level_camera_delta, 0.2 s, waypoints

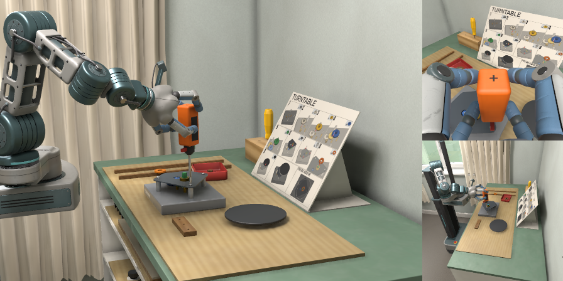R -71 315 1740, 59 42 70, 38 62 -69, 57, tips 0 -37 156, 40 0 157, 0 39 157, -38 0 156. Base. Camera 578, 0 21 98, 100 2 0

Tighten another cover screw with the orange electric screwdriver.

R501508499499500501485t500519494i470500488m500470487r529502488 B500500500
